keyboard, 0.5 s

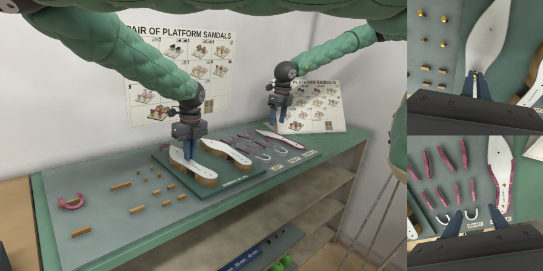R 333 311 970, 0 100 -1, 80 1 61, 58. L -33 359 704, 0 100 0, 80 0 60, 9. Camera 441, 2 37 93, 100 -4 0

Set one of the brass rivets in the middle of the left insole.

L> a1 f11 q1 x9
